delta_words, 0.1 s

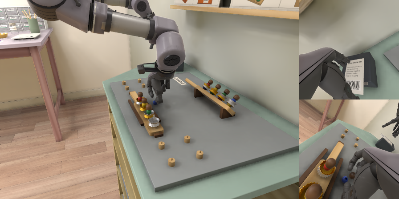R 14 322 644, 0 100 0, -22 0 97, 17, tips 16 24 108, 23 69 110, 5 44 74, -11 40 66, -27 37 59. L 56 221 1071, 0 100 0, -90 0 -44, 96, tips 15 12 123, 26 -105 124, 5 -106 125, -16 -106 122, -40 -102 103. Base. Camera 351, -1 45 90, 100 2 0

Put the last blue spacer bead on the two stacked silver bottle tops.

R left 1 down 6 near 1 tipaway 0 close 1t500501500i500498500m500500500r500500499l500500499 L right 0 B500500500
